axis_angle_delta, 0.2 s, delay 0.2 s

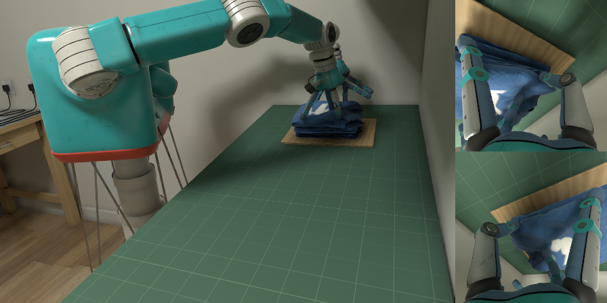R 601 24 95, 21 7 -97, 3 100 7, 56, tips 0 -35 123, 94 0 111, 0 34 123, -97 0 108. L 658 148 85, 14 -21 -97, 67 74 -6, 41, tips 0 27 123, 94 0 110, 0 -27 123, -96 0 108. Base. Camera 305 -949 393, -2 93 -37, 99 -2 -11

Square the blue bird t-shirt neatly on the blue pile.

right position: 0.2 0.0 -0.8; rotation: -0.92 -0.18 0.34 0.8; gripper: 5.6; thumb: 0.0 0.0 0.0; index: 0.3 0.0 -0.3; middle: 0.0 0.1 0.0; ring: 0.0 0.0 0.0
left position: 0.1 -0.2 -0.8; rotation: -0.71 -0.15 0.69 0.6; gripper: 4.1; thumb: 0.0 0.0 0.0; index: 0.3 0.0 -0.3; middle: 0.0 0.0 0.0; ring: 0.0 0.0 0.0
base: 0.0 0.0 0.0
